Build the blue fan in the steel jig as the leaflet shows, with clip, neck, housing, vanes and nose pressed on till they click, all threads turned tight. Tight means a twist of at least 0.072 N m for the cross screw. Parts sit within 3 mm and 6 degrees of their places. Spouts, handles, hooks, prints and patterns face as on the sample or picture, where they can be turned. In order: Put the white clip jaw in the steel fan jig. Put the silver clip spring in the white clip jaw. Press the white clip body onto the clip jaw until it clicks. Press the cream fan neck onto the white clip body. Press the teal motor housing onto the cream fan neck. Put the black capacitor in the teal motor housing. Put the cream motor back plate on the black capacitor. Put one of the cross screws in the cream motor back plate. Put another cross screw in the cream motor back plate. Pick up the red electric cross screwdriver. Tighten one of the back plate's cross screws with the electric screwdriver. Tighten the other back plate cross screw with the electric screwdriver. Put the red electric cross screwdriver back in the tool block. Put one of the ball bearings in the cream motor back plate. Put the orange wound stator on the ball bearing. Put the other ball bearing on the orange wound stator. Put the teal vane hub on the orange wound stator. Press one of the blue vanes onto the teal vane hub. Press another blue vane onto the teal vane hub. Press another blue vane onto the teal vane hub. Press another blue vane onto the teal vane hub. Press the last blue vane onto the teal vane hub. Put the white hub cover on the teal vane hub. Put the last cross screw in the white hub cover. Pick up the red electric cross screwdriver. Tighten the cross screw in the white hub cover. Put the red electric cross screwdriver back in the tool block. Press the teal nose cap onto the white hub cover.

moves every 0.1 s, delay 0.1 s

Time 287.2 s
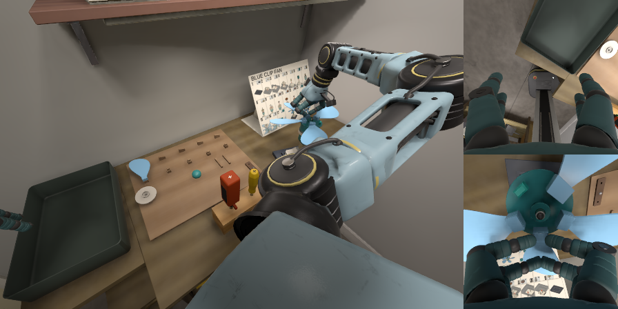C546 R568599403491598516405496468010t519487607i519513607m481505608r481495608e578536318 L392583274500600500547500588112t519566631i519434631m481434631r481566631e402538198 E438545

R507503500501516500500
R507503500501516500500
R507503499501516500500
R508503499501515500500
R507503498500515500500
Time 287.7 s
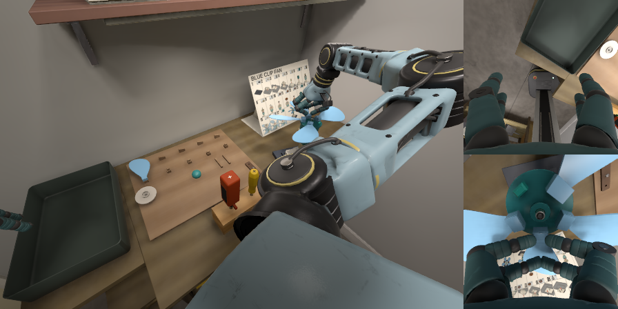C546 R571598403495598518401497490010t519487607i519513607m481505608r481495608e578534317 L392583274500600500547500588112t519566631i519434631m481434631r481566631e402538198 E438545

R505503498500511500500
R503503498
hold
hold
R501500498t500506497i500491495m500492494r500508494
R501497499t500502499i500497498m500497498r500503498
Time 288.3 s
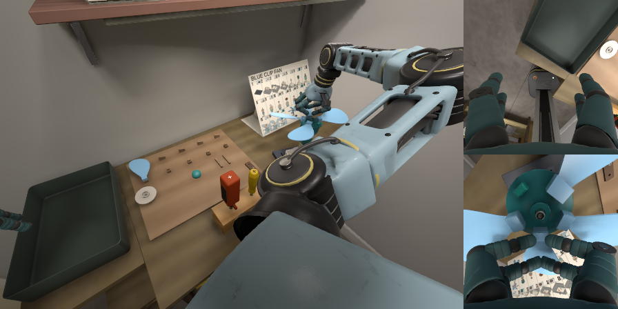C546 R572599403497598518400497501010t519487607i519513607m481505608r481495608e578533317 L392583274500600500547500588112t519566631i519434631m481434631r481566631e402538198 E438545

R500496499t500499500i500501500m500501500r500499500
R500495499t500497500i500503500m500503500r500497500
R500495498t500494500i500505500m500505500r500495500
R501495498t500495501i500505501m500511500r500489500
R501495498t500497501
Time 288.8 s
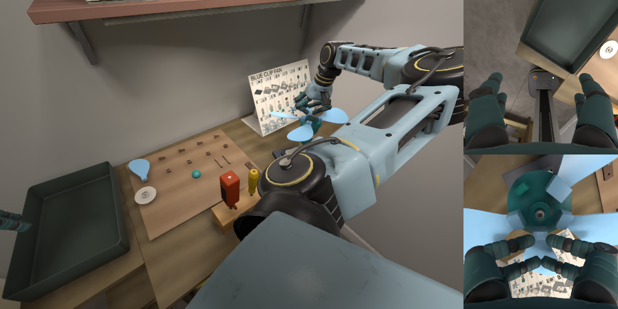C546 R572597403497598519400497502014t519484607i519515607m481508608r481492608e578533316 L391583273500600500547500588112t519566631i519434631m481434631r481566631e402538198 E438545

R501495499t500499501i500502501r500492500
R500491499t500500501i500501501r500496500
R500489498t500500501m500502501
R500490498
hold
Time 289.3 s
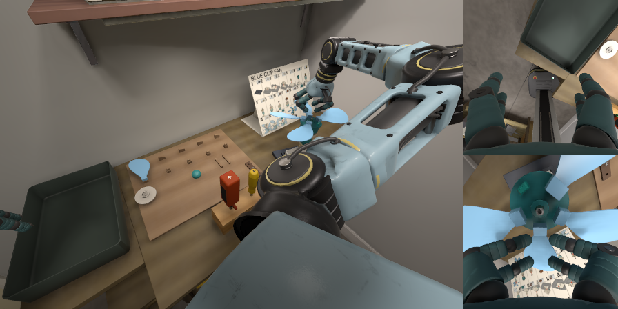C546 R572595403497598519400497502021t519482609i519518609m481518609r481482609e578532316 L391583273500600500547500588112t519566631i519434631m481434631r481566631e402538198 E438545

hold
hold
hold
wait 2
Re505513500
Re508522500
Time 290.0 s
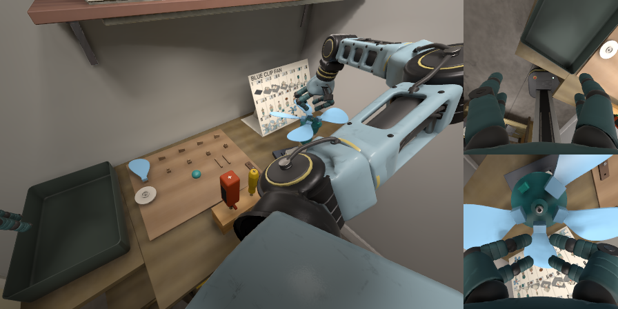C546 R572593403497598519400497502021t519481609i519519609m481519609r481482609e578532316 L391583273500600500547500588112t519566631i519434631m481434631r481566631e402538198 E438545

Re509528501
R501499499e507528502
Re504521503
hold
hold
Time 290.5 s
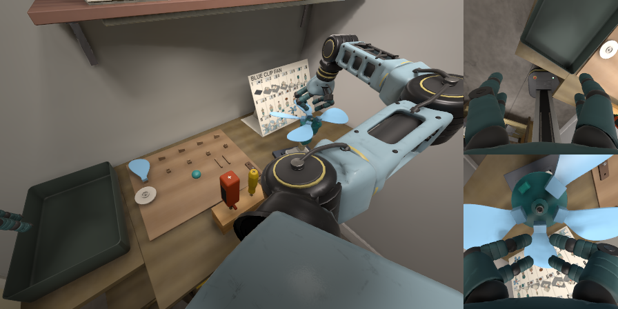C546 R572593403497598519400496502021t519481609i519519609m481519609r481482609e581542316 L391583273500600500547500588112t519566631i519434631m481434631r481566631e402538198 E438545

hold
hold
R500490498t500499500r500499500
R498479498
R490468496500499500500
R480465493500498500500
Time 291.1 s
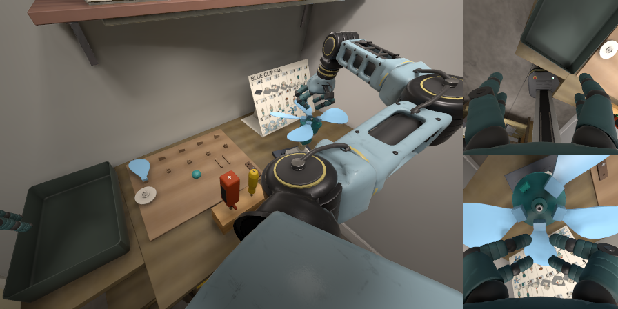C546 R572591403497598519400497502022t519481609i519519609m481519609r481481609e581542316 L391583273500600500547500588112t519566631i519434631m481434631r481566631e402538198 E438545

R465474490500496500500
R451489487500495500500
R440506485500493500500
R434517483500492500500
R431524482500492501500
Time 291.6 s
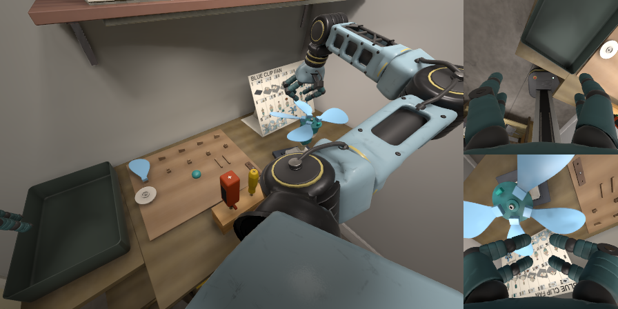C546 R556582399497598519400497496022t519481609i519519609m481519609r481481609e580539316 L391583274500600500547500588112t519566631i519434631m481434631r481566631e402538198 E438545

R430526481499492501500
R429526481499492501500
R429526482499492500500
R429526482499492500500
R429526482500492500500
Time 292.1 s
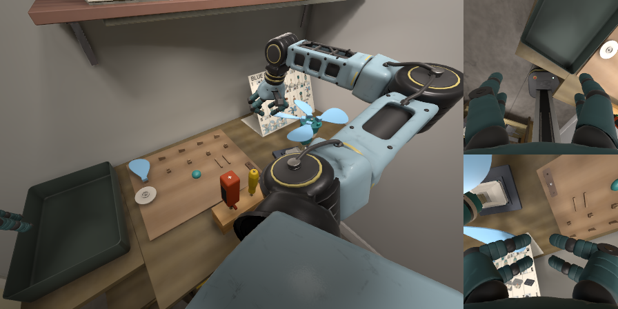C546 R526593392495598518401498484022t519481609i519519609m481519609r481481609e576541322 L391583274500600500547500588112t519566631i519434631m481434631r481566631e402538198 E438545

R429526481500492501500
R430526481500492501500
R430526481500492501500
R430526482500492500500
R430526482500492500500
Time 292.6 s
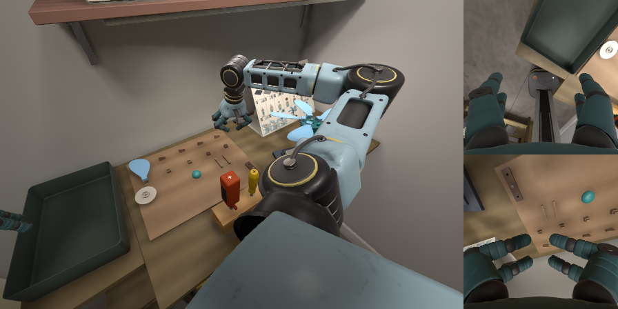C546 R495605385494598517404499473022t519481609i519519609m481519609r481481609e564546337 L392583273500600500547500588112t519566631i519434631m481434631r481566631e402538198 E438545

R429525482500492500500
R430525482500493501500
R430525482500493501500
R430525481500492500500
R430525481500492500500e434527509
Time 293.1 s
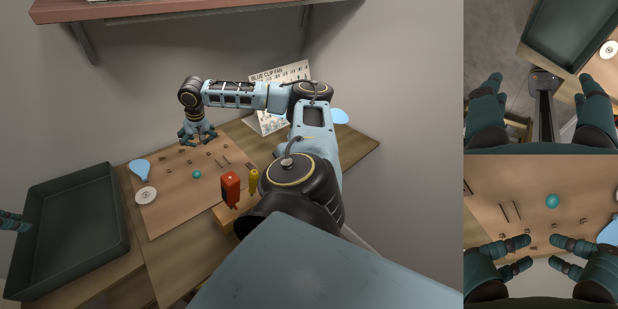C546 R465616378493599515407499462022t519481609i519519609m481519609r481481609e542559349 L392583273500600500547500588112t519566631i519434631m481434631r481566631e402538198 E438545

R430525482501492500500e433524503
R430525483501492500500
R430525482501492500500
R431525482501493501500
R436525483501494501500
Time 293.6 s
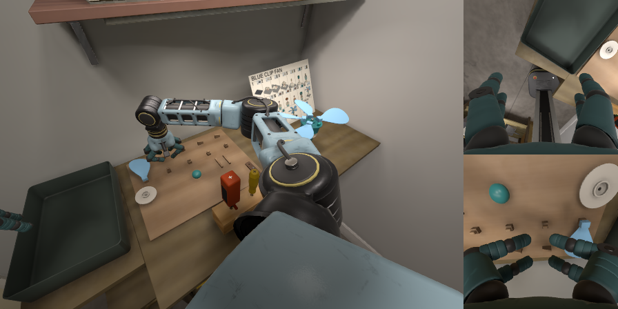C546 R434628371493599513412500452022t519481609i519519609m481519609r481481609e514570350 L392583273500600500547500588112t519566631i519434631m481434631r481566631e403537198 E438545

R444524485501495501500
R459522489
R473518493
R487511497
hold
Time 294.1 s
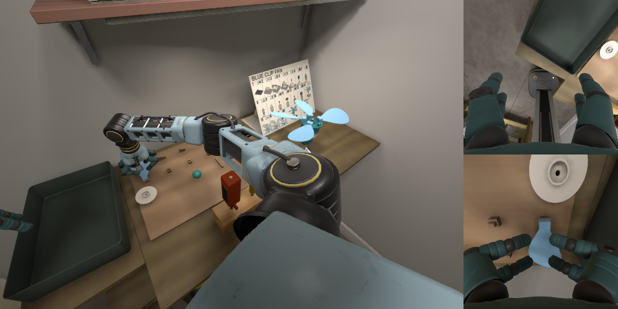C546 R412638365492599513416500446022t519481609i519519609m481519609r481481609e491576341 L392583273500600500547500588112t519566631i519434631m481434631r481566631e403537198 E438545

hold
hold
hold
R501505499
R502511499
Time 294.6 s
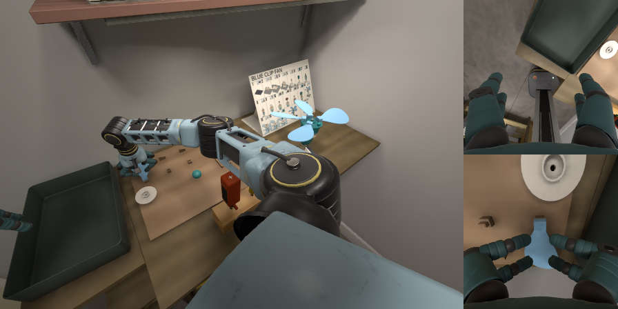C546 R410640365491599513416500446022t519481609i519519609m481519609r481481609e490576340 L392583273500600500547500588112t519566631i519434631m481434631r481566631e403537198 E438545

R502515499500499499500
R502514499
R501511499
R501508499
hold
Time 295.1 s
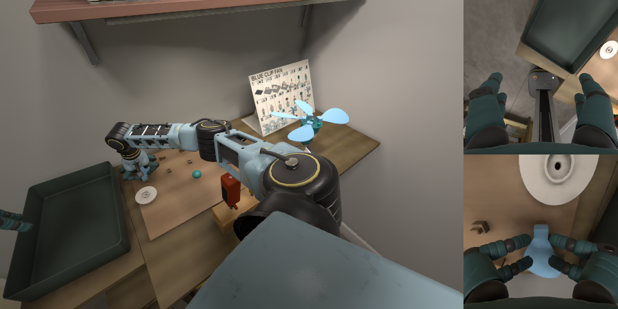C546 R410645365492599513416500446022t519481609i519519609m481519609r481481609e489578339 L392583273500600500547500588112t519566631i519434631m481434631r481566631e403537198 E438545

hold
hold
hold
R501499498t500505500i500495500m500495500r500505500
hold
Rt500505500m500495499
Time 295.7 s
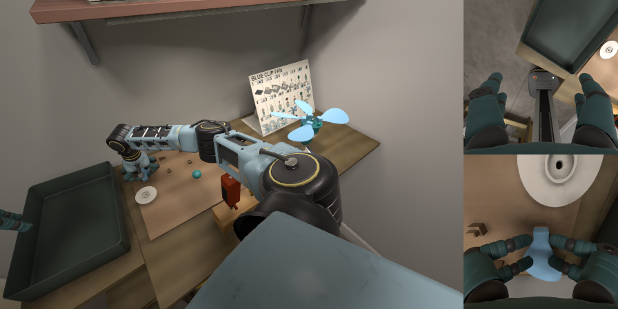C546 R410647365492599513416500446018t519483609i519517609m481517609r481483609e489579339 L392583273500600500547500588112t519566631i519434631m481434631r481566631e403537198 E438545

Rt500501500i500501500m500495500r500505500
Rt500499500m500495500r500505500
Rm500495500
Rm500495500r500505501
Rm500495500r500505501
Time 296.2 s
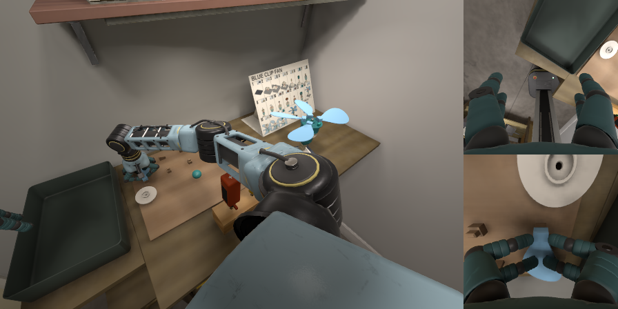C546 R411646365492599513416500446017t519484609i519517609m481510609r481489609e489579339 L392583273500600500547500588112t519566631i519434631m481434631r481566631e403537198 E438545

Rm500495500r500505500
Rm500500499r500501500
Rt500504497i500495497m500497496r500504496
Rt500507496i500490494m500492493r500508493
Rt500508495i500488492m500489492r500510491
Rt500504499i500493497m500493496r500506496
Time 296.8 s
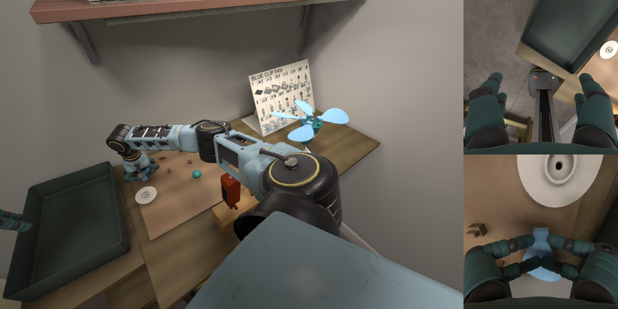C546 R411646365492599513416500446012t519486607i519514607m481506608r481494608e489579339 L392583273500600500547500588112t519566631i519434631m481434631r481566631e403537198 E438545

Ri500496499m500495497r500505497
Ri500495498r500506496
Rt500504498i500494497m500493495r500507495
Ri500493497r500508495
hold
Rt500505497i500492495m500491494r500509493
hold
Rt500506496i500491494m500490493r500510492
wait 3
R501500499
R501498499
R501496499
R501492499
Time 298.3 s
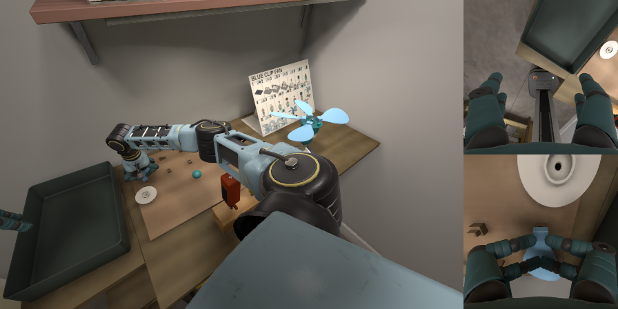C546 R410646365492599513416500446010t519487608i519513608m481505608r481494608e489578339 L392583273500600500547500588112t519566631i519434631m481434631r481566631e403537198 E438545

R501489499
R501487498
R501487499
R501490499
hold
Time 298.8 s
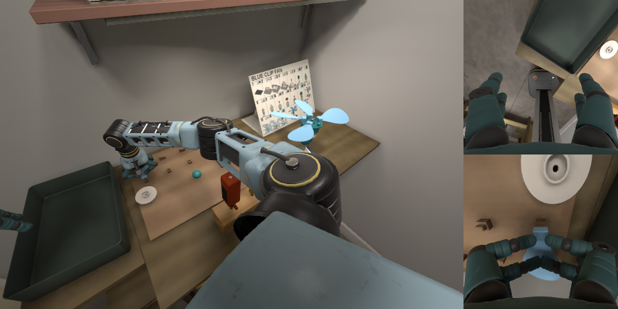C546 R410642365492599513416500446010t519487608i519513608m481505608r481494608e489577340 L392583273500600500547500588112t519566631i519434631m481434631r481566631e403537198 E438545

hold
hold
R506491499500501500500
R515482500500503500500
R530474501501509500500
R545471503501516500500e542487522
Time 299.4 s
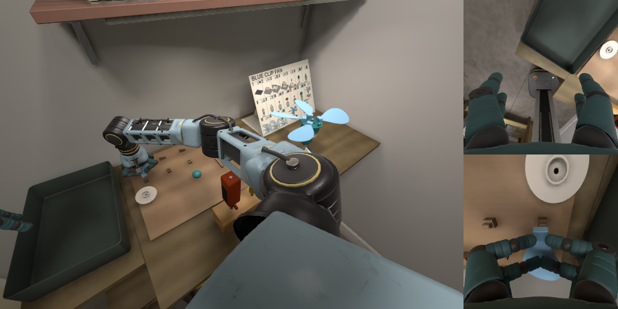C546 R413638365492599514415500447010t519487608i519513608m481505608r481494608e495576343 L392583273500600500547500588112t519566631i519434631m481434631r481566631e403537198 E438545

R555471504500523500500e549487521
R560472504500527500500e551485518
R561474504499530500500e550487513
R562475504499532499500
R562475504499532499500
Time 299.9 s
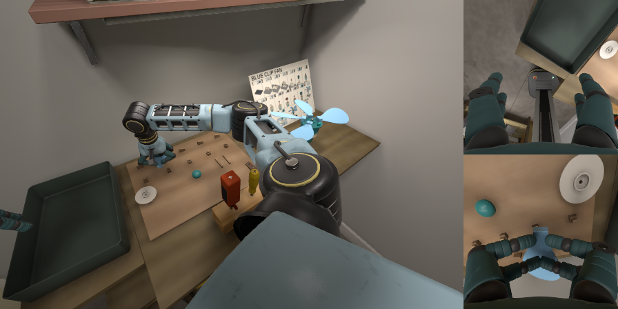C546 R437626367496599517402499481010t519487608i519513608m481505608r481494608e517569351 L392583273500600500547500588112t519566631i519434631m481434631r481566631e403537198 E438545

R562474504500532499500
R561474504500532499500
R561474504500532499500
R561475504500532499500
R562475504500532499500
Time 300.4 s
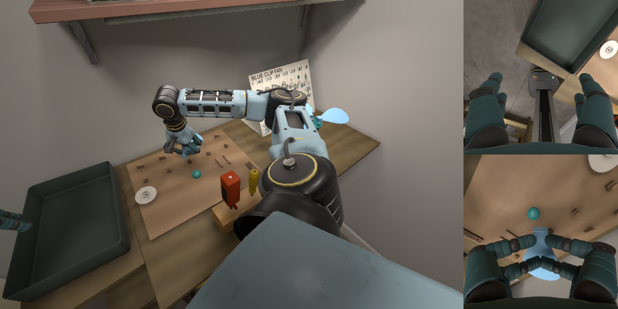C546 R463615369504599517404499528010t519487608i519513608m481505608r481494608e539560350 L392583273500600500547500588112t519566631i519434631m481434631r481566631e402537198 E438545

R562474505499533499500
R562474504499533499500
R562474504499532499500
R561474504500532499500
R561474505500532499500
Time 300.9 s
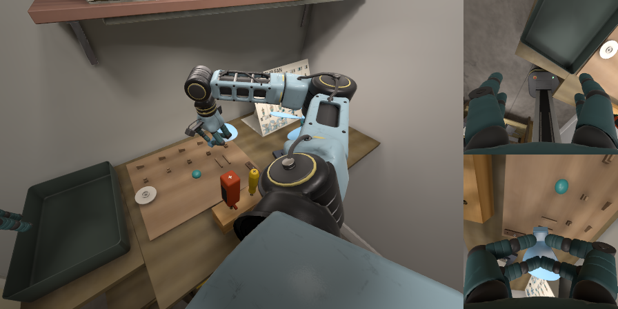C546 R487605371511599513425500566010t519487608i519513608m481505608r481494608e555551344 L392583273500600500547500588112t519566631i519434631m481434631r481566631e402538198 E438545

R561474505500532499500e535484472
R562474505500532499500e531485471
R562474504499532499500e529487470
R562475504499533499500e525486470
R562474504500533500500e522489471
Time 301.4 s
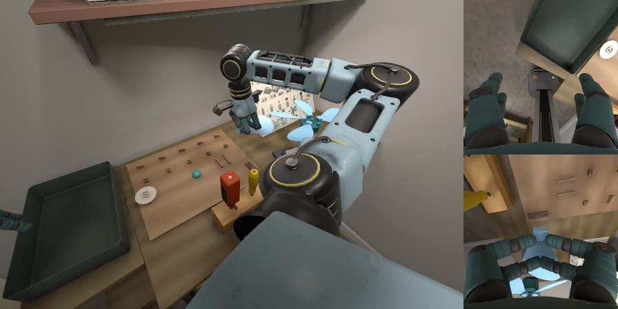C546 R513595374516598506463500593009t519487608i519513608m481505608r481494608e570543331 L392583273500600500547500588112t519566631i519434631m481434631r481566631e402538198 E438545

R562475505500532499500e518484471
R562474505500532499500i500490493m500490492e514480472
R562474505500532499500
R561474504500532499500
R561474504500531499500
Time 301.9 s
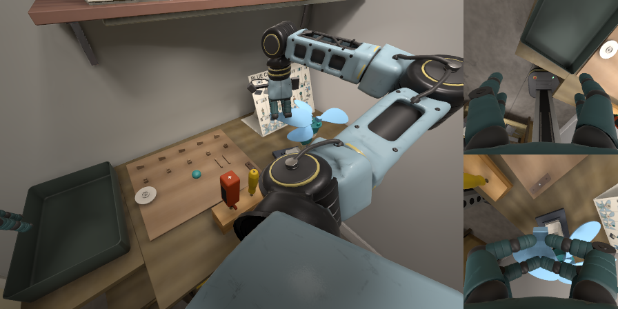C546 R540584376517598497511501599009t519487608i519513608m481505608r481494608e578536318 L392584274500600500547500588112t519566631i519434631m481434631r481566631e402538198 E438545

R562475504500531499500
R562477504500532499500
R562483504500531499500
R556497504500530499500
R547515503500527499500
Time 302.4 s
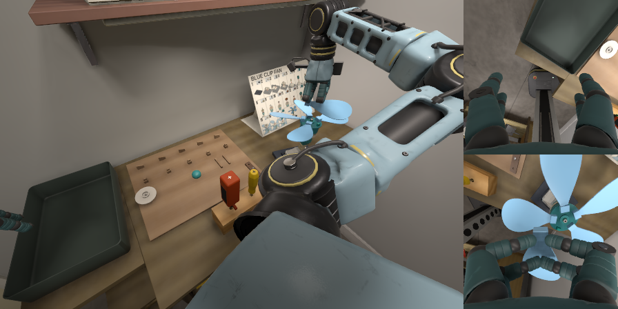C546 R566574378514598489555502584009t519487608i519513608m481505608r481494608e580533312 L391584274500600500547500588112t519566631i519434631m481434631r481566631e402538198 E438545

R532535502500524499500
R519548501500520499500
R508547500500514499500
R503536499500508499500
R500520499
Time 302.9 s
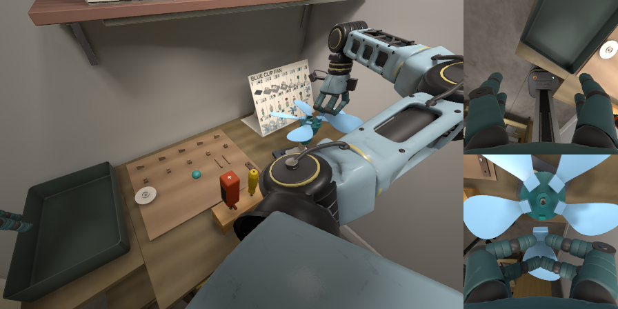C546 R579590379510598484581502559009t519487608i519513608m481505608r481494608e581537312 L391584274500600500547500588112t519566631i519434631m481434631r481566631e402538198 E438545

R500508499501501500500
R500502498
hold
hold
hold
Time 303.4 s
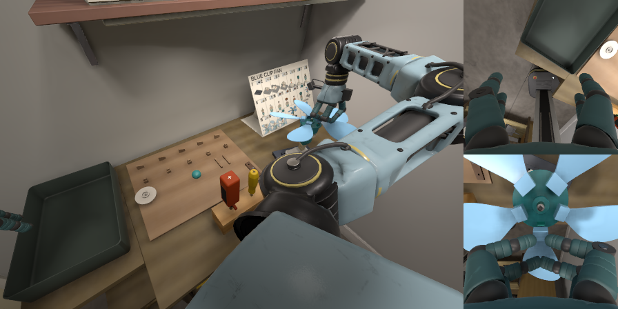C546 R580593379510598484582501557009t519487608i519513608m481505608r481494608e582538312 L391584273500600500547500588112t519566631i519434631m481434631r481566631e402538198 E438545

R500501500
R500504500
R500506500
R500506499
R500506498
R500506498
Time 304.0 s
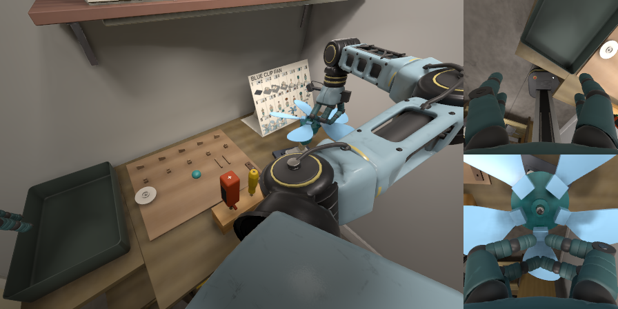C546 R579595380509598484582501557009t519487608i519513608m481505608r481494608e582538312 L391584274500600500547500588112t519566631i519434631m481434631r481566631e402538198 E438545

R500506498
R500506499
R501506499
R501506499
R501507499
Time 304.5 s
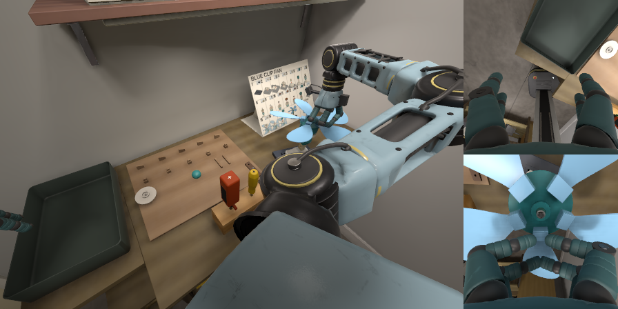C546 R579598380509598484582501557009t519487607i519513608m481505608r481494608e582539312 L391584274500600500547500588112t519566631i519434631m481434631r481566631e402538198 E438545

R500507499
R500508500499500500500
R500509500
R501511501
R501512501
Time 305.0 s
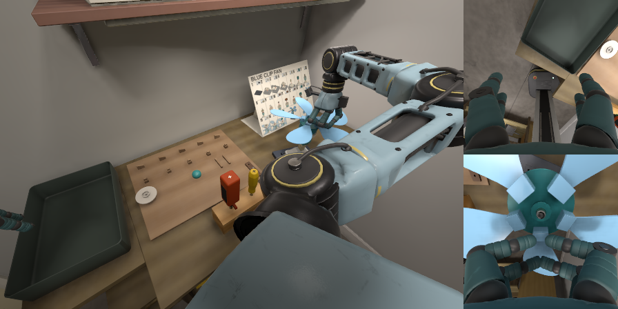C545 R579599380509598485582501557010t519487606i519513606m481505608r481494608e582540313 L391584274500600500547500588112t519566631i519434631m481434631r481566631e402538199 E438545

R501513501
R501514501
R501516502
R501517502
R502502503500500500500
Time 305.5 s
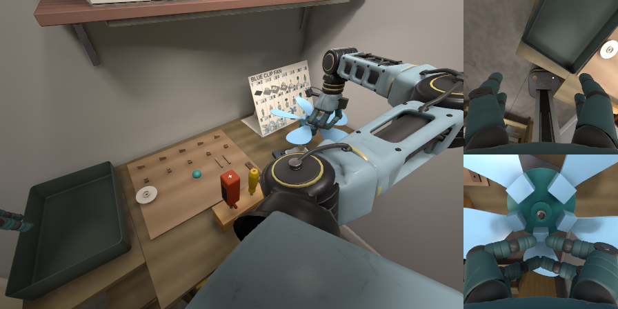C545 R580600381508599486582501557010t519487606i519513605m481505608r481494608e583540314 L392584274500600500547500588112t519566631i519434631m481434631r481566631e402538200 E438545

R501502503498500499500 L502500504
hold
hold
hold
hold
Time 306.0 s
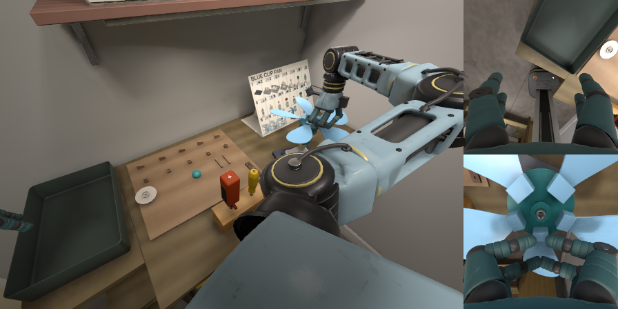C545 R580599380508599486582501557010t519487606i519513606m481505608r481494608e582540312 L391584274500600500547500588112t519566631i519434631m481434631r481566631e402538199 E438545

R500501500498500499500i500491495m500491493
R500498499t500503499i500496498m500496497r500505497
R500497499t500499500i500501500m500501500r500499500
R500497499t500497500i500503500m500503500r500497500
R500496498t500495500i500505500m500504500r500495500
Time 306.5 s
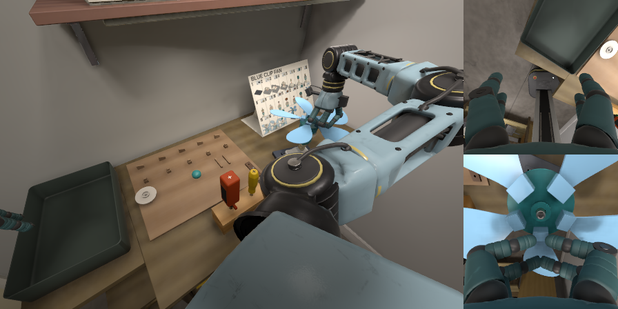C546 R579599380509598484582502557010t519487607i519513606m481506608r481493609e582539312 L391584274500600500547500588112t519566631i519434631m481434631r481566631e402538198 E438545

R501496498t500493501i500505501m500512500r500489500
R501495498t500497502i500503502
R501495498
R500491498i500501502
R500488498
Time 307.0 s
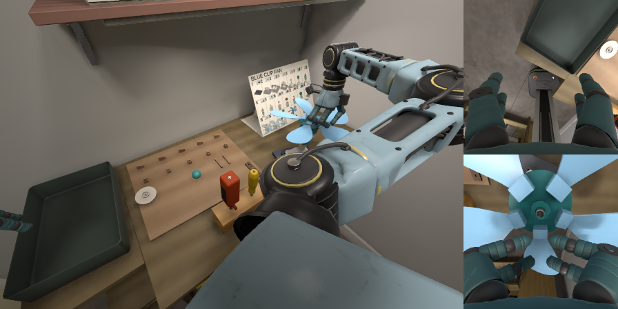C546 R579597380509598484582502557021t519481608i519518608m481517609r481483609e582539312 L391584274500600500547500588112t519566631i519434631m481434631r481566631e402538198 E438545

R500490499r500499500
hold
hold
hold
R500489498500499500500t500496500i500504500m500504500r500496500
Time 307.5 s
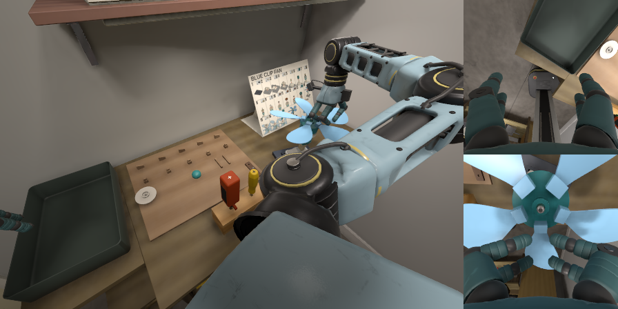C546 R579594380509598484582502557021t519482609i519519609m481518609r481481609e582538312 L391584274500600500547500588112t519566631i519434631m481434631r481566631e402538198 E438545

R497478497500498500500
R489467496501495501500
R478466493501492501500
R461478490501488501500
R447495487501484501500
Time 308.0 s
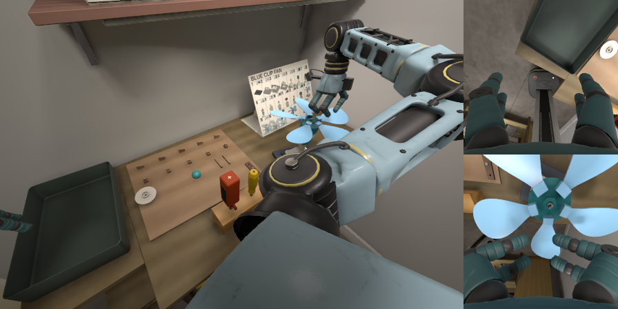C546 R574584379510598486578501562029t519478609i519523609m481522609r481478609e581535311 L391584274500600500547500588112t519566631i519434631m481434631r481566631e402538198 E438545

R436512484501480501500
R430522483501478502500
R428528482501477503500
R427529481501477503500
R427530481501476504500
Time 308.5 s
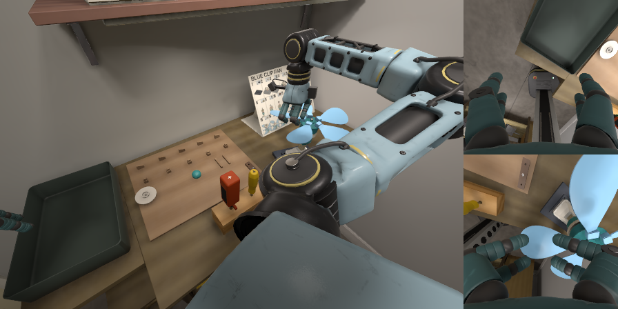C546 R546590373513599491556501583029t519478609i519523609m481522609r481477609e581536312 L391584274500600500547500588112t519566631i519434631m481434631r481566631e402538198 E438545

R427530481501476504500
R427530482501476504500e481515535
R426530482501476504500e476518539
R426530482501476504500
R426530482501476504500
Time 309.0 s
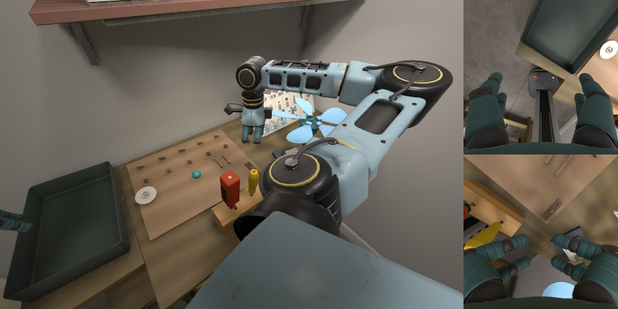C546 R515603366511599497523501597029t519478609i519523609m481522609r481477609e574540325 L392584274500600500547500588112t519566631i519434631m481434631r481566631e402538198 E438545

R426530481500477504500
R426530481500477504500
R426530481500476504500
R427530482500476504500
R427530482500476504500
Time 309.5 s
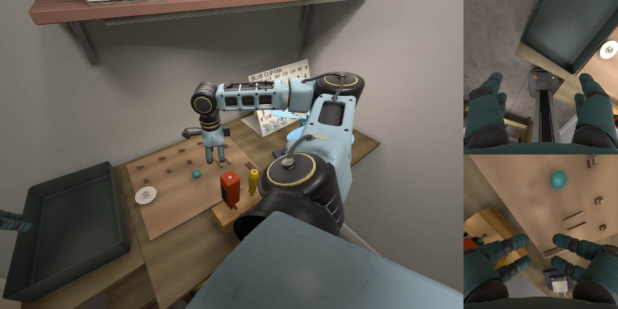C546 R483616359508600500488501599029t519478609i519523609m481522609r481477609e556551343 L392584274500600500547500588112t519566631i519434631m481434631r481566631e402538198 E438545

R426530482500476504500
R426530481500476504500e433534512
R426530481500476504500e432532505
R427530482500476504500e431527499
R428530482500477503500
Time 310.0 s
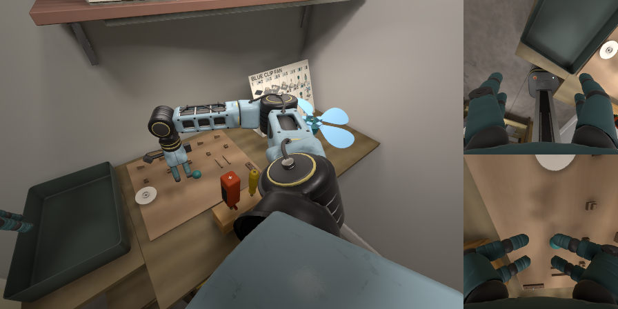C546 R448631351503600500451501587029t519478609i519523609m481522609r481477609e523569351 L392584273500600500547500588112t519566631i519434631m481434631r481566631e402538198 E438545

R432530483500480503500
R439528485500484503500
R455526488500489502500
R470521492501494502500
R485513495
